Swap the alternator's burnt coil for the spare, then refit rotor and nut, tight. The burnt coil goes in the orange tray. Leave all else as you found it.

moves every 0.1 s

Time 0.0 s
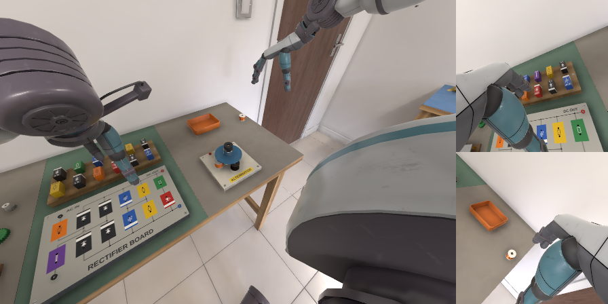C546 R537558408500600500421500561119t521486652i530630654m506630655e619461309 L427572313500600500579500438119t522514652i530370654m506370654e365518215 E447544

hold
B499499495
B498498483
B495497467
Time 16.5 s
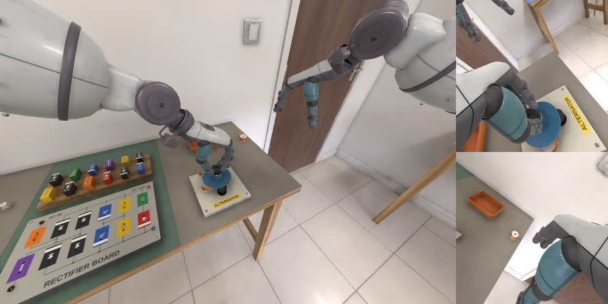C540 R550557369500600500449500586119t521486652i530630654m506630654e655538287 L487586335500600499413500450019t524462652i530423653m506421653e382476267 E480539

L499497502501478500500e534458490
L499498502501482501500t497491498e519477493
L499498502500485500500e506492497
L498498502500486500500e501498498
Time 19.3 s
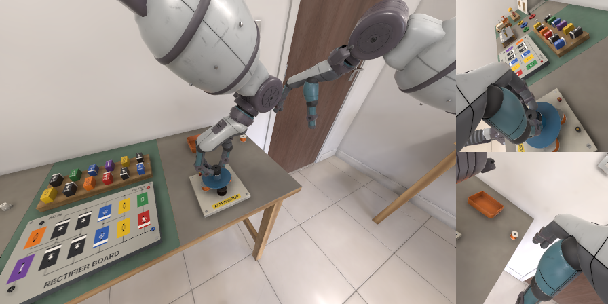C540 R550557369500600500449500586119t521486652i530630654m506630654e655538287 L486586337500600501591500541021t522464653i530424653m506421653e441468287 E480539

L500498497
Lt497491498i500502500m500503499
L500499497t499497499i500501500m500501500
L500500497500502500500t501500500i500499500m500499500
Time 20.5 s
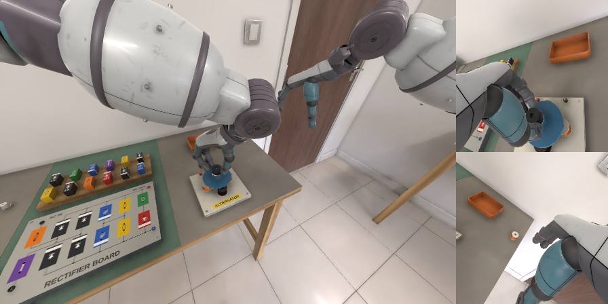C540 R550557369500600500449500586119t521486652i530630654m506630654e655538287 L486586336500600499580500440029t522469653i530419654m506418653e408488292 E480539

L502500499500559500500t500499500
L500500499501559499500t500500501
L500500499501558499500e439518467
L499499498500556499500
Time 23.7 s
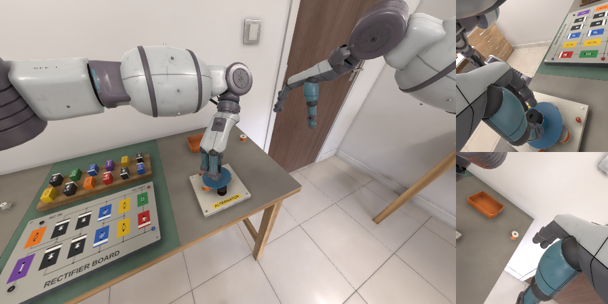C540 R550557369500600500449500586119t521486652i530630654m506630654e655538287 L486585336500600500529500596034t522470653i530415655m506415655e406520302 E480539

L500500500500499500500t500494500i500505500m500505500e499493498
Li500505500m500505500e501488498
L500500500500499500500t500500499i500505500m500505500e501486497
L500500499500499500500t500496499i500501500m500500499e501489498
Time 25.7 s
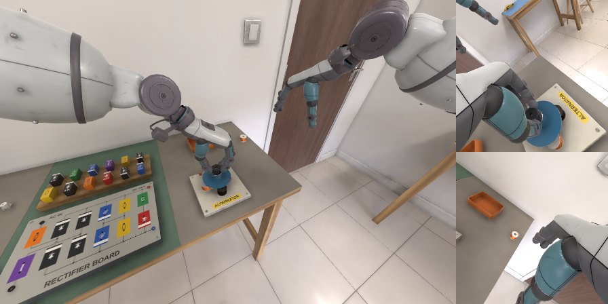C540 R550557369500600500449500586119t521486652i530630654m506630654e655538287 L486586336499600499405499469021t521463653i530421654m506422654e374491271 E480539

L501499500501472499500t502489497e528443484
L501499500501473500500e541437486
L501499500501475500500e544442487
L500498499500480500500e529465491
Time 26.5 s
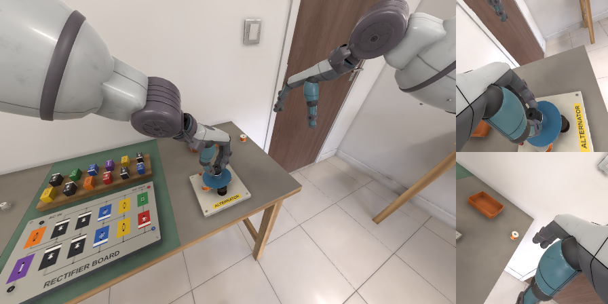C540 R550557369500600500449500586119t521486652i530630654m506630654e655538287 L486586335500600500437500422021t522463653i530421654m506422654e391465264 E480539

L500500500500485500500t501490498i500508498e488514504
L500500500500485500500t502489497i500509498m500504498e487518506
L500500500500479500500e483526510
L500500500500469500500t501493498i499506498m500502499e487532517
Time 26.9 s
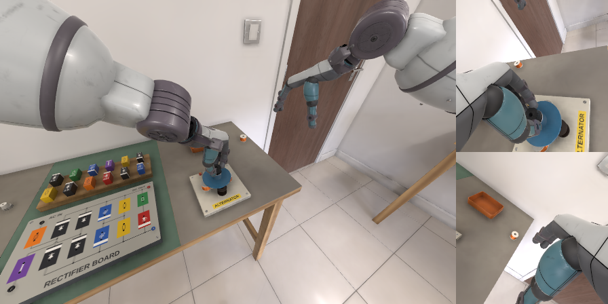C540 R550557369500600500449500586119t521486652i530630654m506630654e655538287 L486586336500600500460500408021t521463653i530421654m505422654e385472267 E480539

L500500500500460500500t501491498i499507498m501503499
L500500500500452501500t501490498i499508498
L500500501500446501500t501489497i500509497e551489528
L500501501500443501500e545506535
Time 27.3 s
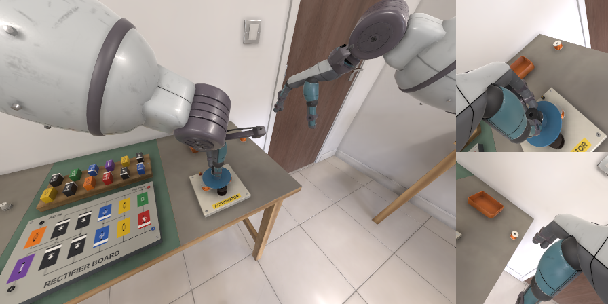C540 R550557369500600500449500586119t521486652i530630654m506630654e655538287 L486585336501600500527500404021t522463653i530421654m506422654e393476276 E480539

L499501500500444501500e529537543
L498502500499445501500e525546543
L498502500498444501500
L499501499498442501500e541514526
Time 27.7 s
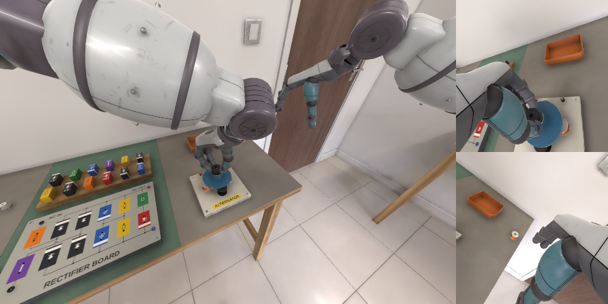C540 R550557369500600500449500586119t521486652i530630654m506630654e655538287 L486585336502600501587499451021t522464653i530422653m506423653e405489291 E480539

L499501499499441502500e542502518
L498501499499451502500e532500512
L498501499499468501500
L499501499499480500500e513495502
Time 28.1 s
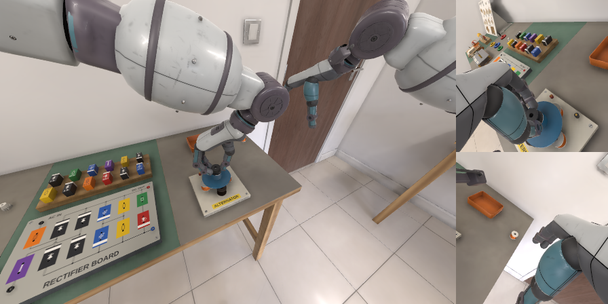C540 R550557369500600500449500586119t521486652i530630654m506630654e655538287 L486585336500600501600500509021t522465653i530423653m506423653e417490296 E480539

L499501498499485500500e528467491
L499501499499485500500t500486497i499506499e542450483
L499500499500485500500e546450480
L498500499500485500500e544461482
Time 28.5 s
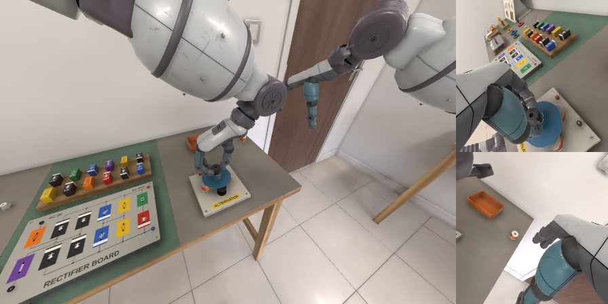C540 R550557369500600500449500586119t521486652i530630654m506630654e654538287 L486586336500600501595500530021t522464653i530422654m506423653e431475291 E480539

L498500499500486500500e538471485
L498500500500491499500e523484491
hold
hold
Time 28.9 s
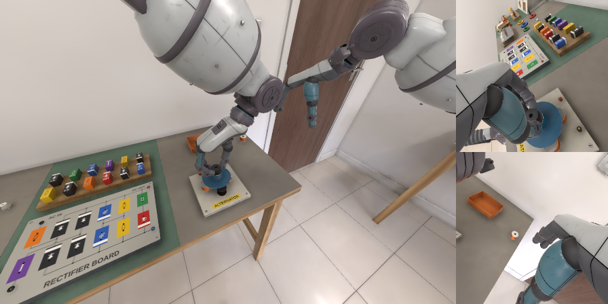C540 R550557369500600500449500586119t521486652i530630654m506630654e655538287 L486586336500600501591500541021t521465653i530423654m506423653e441467287 E480539

hold
L499501499499501500500t501490498i500504499
L499501499499502500500t500497500i500501500m500501500
L499501499500505500500t500501500i500499500m500499500e492503502
L499501499500511499500e484507504
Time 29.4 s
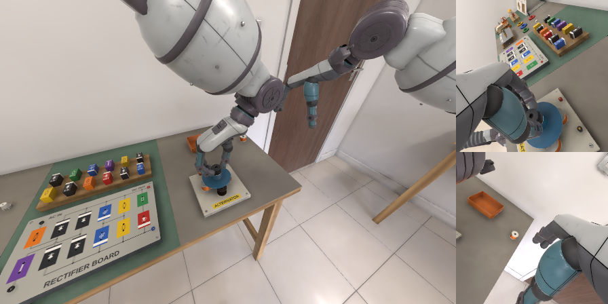C540 R550557369500600500449500586119t521486652i530630654m506630654e655538287 L486586336499600500592501538023t521466654i530422654m506423653e441467287 E480539

L499502499499529499500i500499500m500498500e463520509
L500502499499547500500t500500499i500498500m500498500e440535512
L501502499500557500500t500502499i500496500m500496500e426552514
L501501500501559499500t499503499i500495500m500495500e429546505
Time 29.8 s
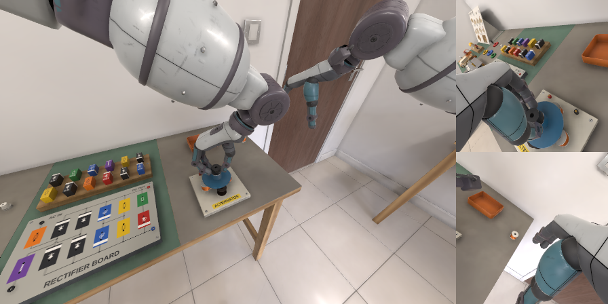C540 R550557369500600500449500586119t521486652i530630654m506630654e655538287 L486586336499600499599501485028t522468653i530420654m506420653e421480292 E480539

L501500500501559499500i500496500m500495501e433540496
L502499499501560499500t500501500i500497500e432538488
L502500499500560499500m500498501
L500500499500560499500
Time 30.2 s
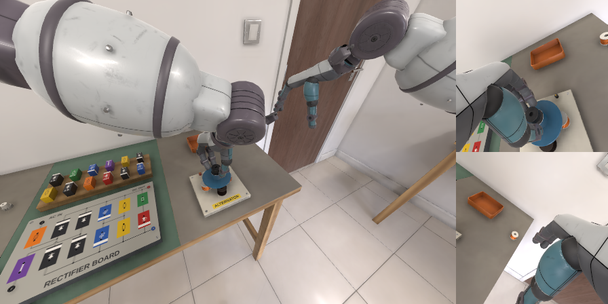C540 R550557369500600500449500586119t521486652i530630654m506630654e655538287 L486586336499600499556500417035t521471653i530415654m506416654e395494289 E480539

L500499499501558499500t500499500
L500499498501555499500e444519466
L500499499501551498500e453516467
L500499499501547498500
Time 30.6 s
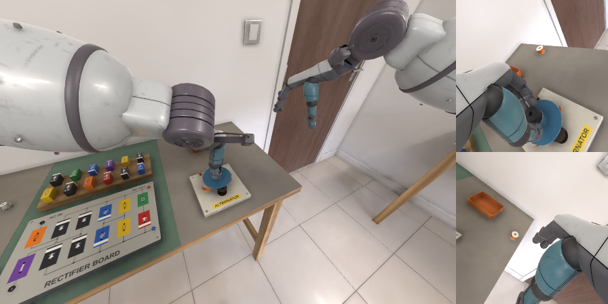C540 R550557369500600500449500586119t521486652i530630654m506630654e655538287 L486586336498600499484499401034t521470653i530415654m506415654e375501277 E480539

L500499500501543498500
L500499500500539498500e479510483
L499499500500535498500
L500499500501533499500
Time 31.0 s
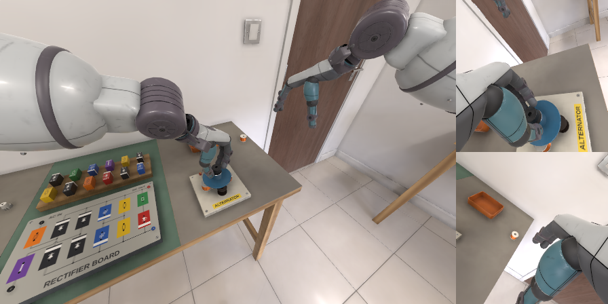C540 R550557369500600500449500586119t521486652i530630654m506630654e655538287 L486585335499600499435499424034t521470653i530415654m506415654e366505270 E480539

L500499501501533499500e489525499
L500500501500533499500e490547506
L499500501500533499500e491562509
L499502500500534499500
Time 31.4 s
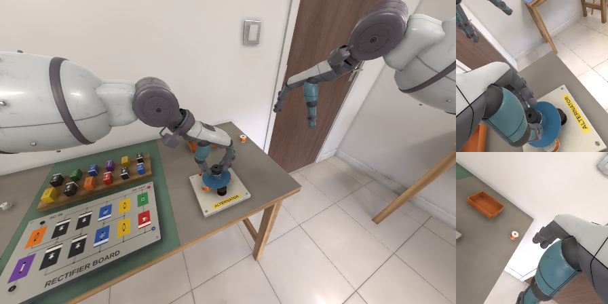C540 R550557370500600500449500586119t521486652i530630654m506630654e655538287 L486585335499600500408499461034t521470653i530415654m506415654e363521272 E480539

L499500501500537499500
L500499501500541500500
L500500500500544500500e524526526
L501500500499550500500
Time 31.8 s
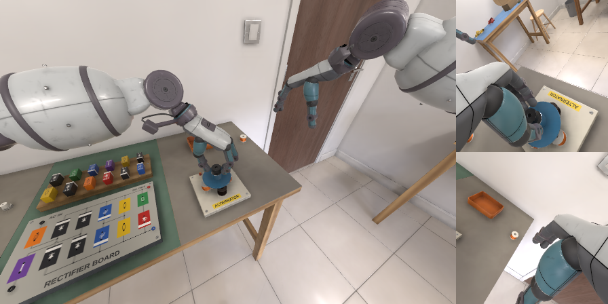C540 R550557369500600500449500586119t521486652i530630654m506630654e655538287 L486585335500600501401500515034t521470653i530415654m506415654e368535280 E480539

L500500501499556501500e542515537
L501500501500559501500e549508539
L501499502500559501500e549494535
L501499501500559501500e549489531
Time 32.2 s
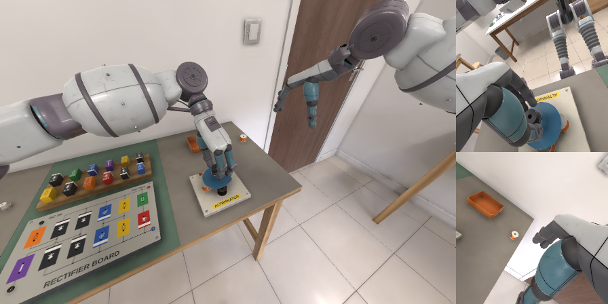C540 R550557369500600500449500586119t521486652i530630654m506630654e655538287 L486585335501600500442500581034t521470653i530415654m506415654e385539293 E480539

L500499501500559501500e550475528
L501499501500559501500e548450521
L500498502501554502500e542442514
L500498501501534502500
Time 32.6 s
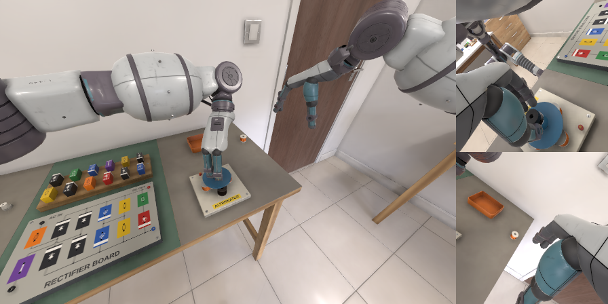C540 R550557369500600500449500586119t521486652i530630654m506630654e655538287 L486585336501600500517500598034t521470653i530415654m506415654e403524302 E480539

L500500500500514501500e510487502
hold
hold
Lt500499500m500502500e501493499
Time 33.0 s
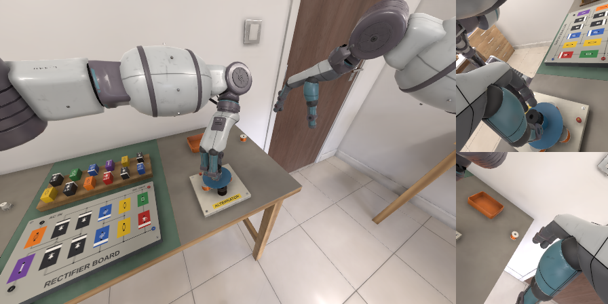C540 R550557369500600500449500586119t521486652i530630654m506630654e655538287 L486585336500600500529500596034t521470653i530415654m506415654e406521302 E480539

L500500500501499501500t500496500i500503500m500505500
L500499500e501487498
L499500500500498500500i500503500m499505500e502488498
Lt500502500i500503500e501489498
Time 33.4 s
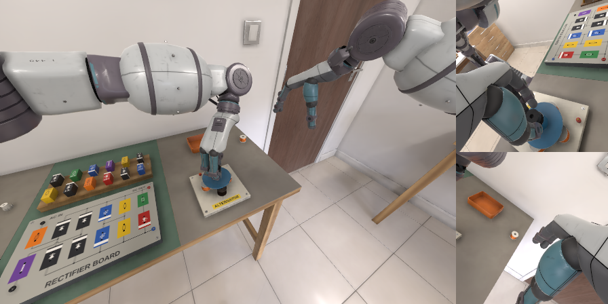C540 R550557370500600500449500586119t521486652i530630654m506630654e655538287 L486585336500600500528500596028t521468653i530418654m506420654e406516302 E480539

L500501500500498500500i500503500
L500498500500498500500i500503500m500501500
L500501499500493500500t500499500i500499500
L500500500500475499500t501493499i500501499m501502499
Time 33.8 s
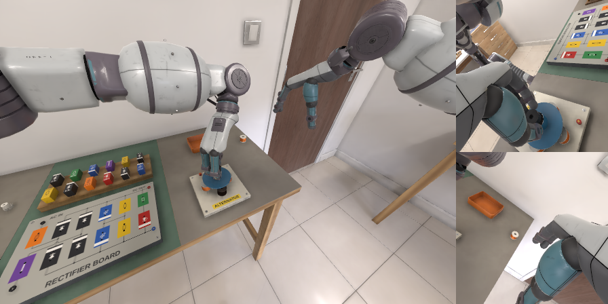C540 R550558370500600500449500586119t521486652i530630654m506630654e655538287 L486585336499600500523500597027t521469653i530421654m505422654e406516302 E480539

L500500500500455499500t500497500i500502500m500501500
L498500500500444499500t500499500i500499500e458507481
L498500499500441499500t501495499i500501500m500501500e453502475
L500500499500441499500t501489498i500505499m500503499e452494469
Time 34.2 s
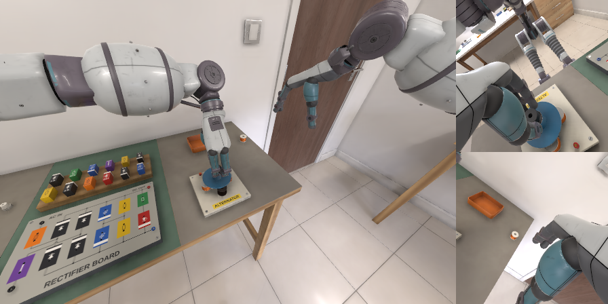C540 R550557369500600500449500586119t521486652i530630654m506630654e655538287 L486585336499600501455499589025t521467653i530421654m506422655e392517295 E480539

L500499499500441498500t501487497i500507498m500505498e451490464
L500499500501441498500e454481460
L500499500501442498500t501488497i499506498m501507497e462470459
L500499500501446498500
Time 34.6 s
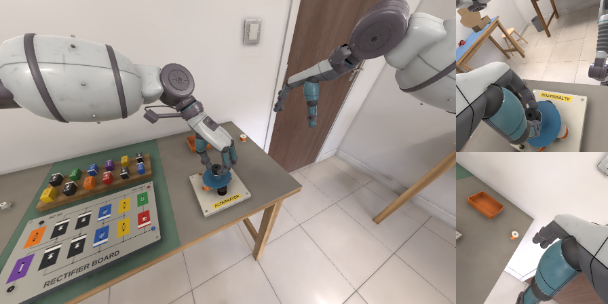C540 R550557369500600500449500586119t521486652i530630654m506630654e655538287 L486585335498600500404498528021t521463652i530422654m505422655e375509280 E480539

L500498501501451498500t501490498i499507499e487451466
L500498501501458498500e502441471
L500498501501465499500
L500499501501471499500e523444483
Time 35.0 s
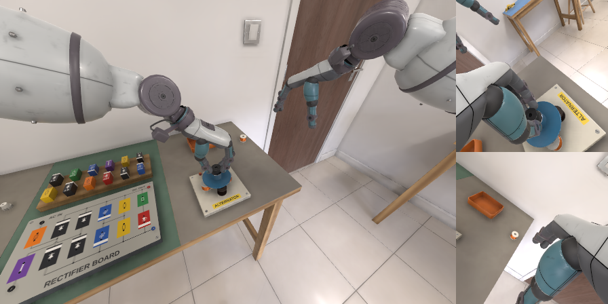C540 R550557369500600500449500586119t521486652i530630654m506630654e655538287 L486585335499600499405499468021t522464653i530422654m506422655e375487270 E480539

L499498501501474499500e530446485
L499498501501475500500e540443486
L499498500501477500500e537454489
L499498500501481501500e521474493
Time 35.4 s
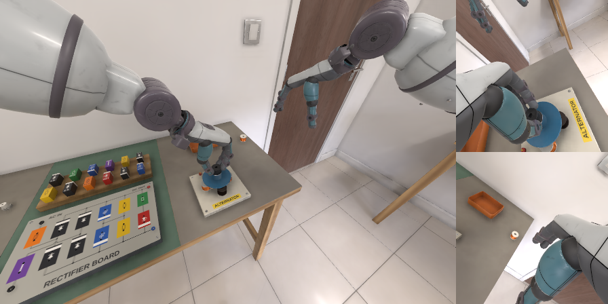C540 R550557369500600500449500586119t521486652i530630654m506630654e655538287 L486585335500600499422500437021t522464653i530422655m506423654e388467265 E480539

L499499500501483500500e508490497
L499499500500484500500e501498499
L499499500500484500500e494506501
L499499500500484501500e488514503
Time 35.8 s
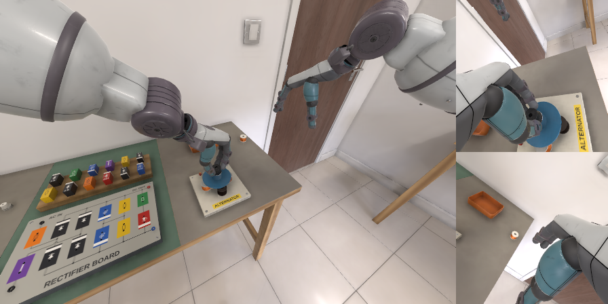C540 R550557369500600500449500586119t521486652i530630654m506630654e655538287 L486586335501600499439500421021t521463653i530422655m506422654e389466264 E480539

L499499500501482501500e485519506
L499500500501474501500e482531513
L499500500500464501500i500508497m500507498e487536521
L498500500500455500500
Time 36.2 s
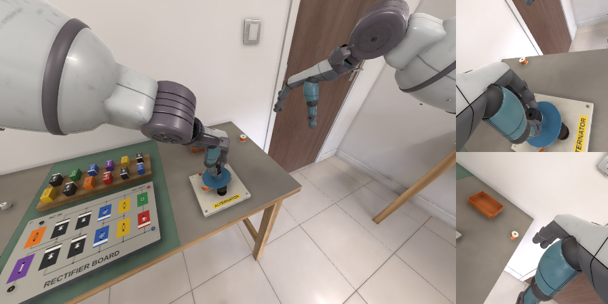C540 R550557369500600500449500586119t521486652i530630654m506630654e655538287 L487585336501600499471500404021t522463653i530422655m506422655e383477270 E480539

L499500500500448501500e535500528
L499500500500444502500e553488529
L499500500500444502500e545507535
L498500500500445502500e539519536
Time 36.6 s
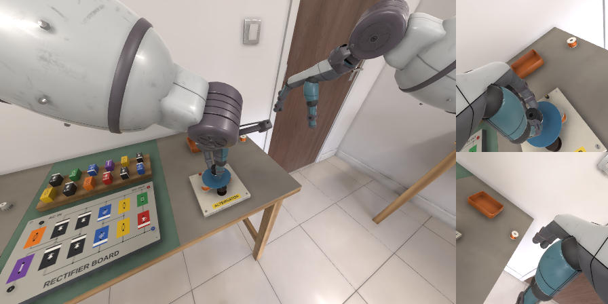C540 R550557369500600500449500586119t521486652i530630654m506630654e654538288 L486585336501600500544500410020t522463653i531422654m505424655e397478281 E480539

L497501500499444501500
L498501499499442502500e547508527
L499500499499441502500t499487497m500503499
L499501499499444502500e535508518
